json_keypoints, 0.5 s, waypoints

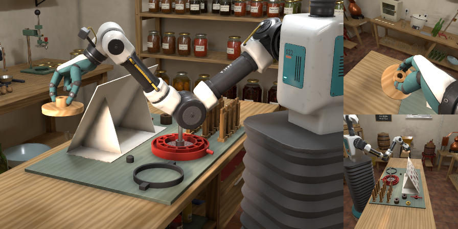R 621 -313 293, 33 29 -90, 65 -76 0, 28, tips 15 26 124, 24 69 125, 6 70 125, -10 43 56, -22 42 51. Base. Camera 867 989 639, -39 -87 -29, -91 41 0
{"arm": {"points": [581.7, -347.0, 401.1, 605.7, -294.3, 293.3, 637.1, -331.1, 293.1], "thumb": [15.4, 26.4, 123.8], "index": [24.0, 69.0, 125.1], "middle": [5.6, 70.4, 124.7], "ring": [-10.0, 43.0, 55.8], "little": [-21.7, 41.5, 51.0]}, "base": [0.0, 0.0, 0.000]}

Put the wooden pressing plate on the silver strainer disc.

{"arm": {"points": [581.1, -347.5, 401.0, 610.2, -300.6, 293.2, 631.8, -326.1, 293.1], "thumb": [16.4, 45.2, 118.0], "index": [22.5, 60.9, 123.2], "middle": [6.4, 61.3, 122.1], "ring": [-10.1, 43.3, 55.6], "little": [-20.9, 40.6, 51.7]}, "base": [-26.5, -12.6, 0.010]}
